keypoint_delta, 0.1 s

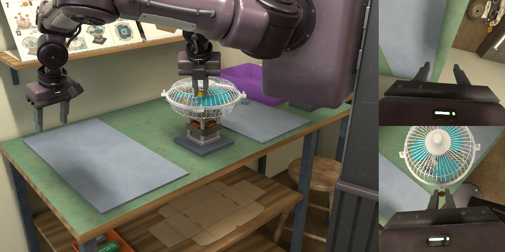R 28 346 1028, 4 91 42, 100 0 -9, 15. L -365 391 911, -23 96 19, -65 0 -76, 60. Base. Camera 589, 0 41 91, 100 1 0

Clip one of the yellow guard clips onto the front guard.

R501507506514499500484499502 L500500500 B500500500
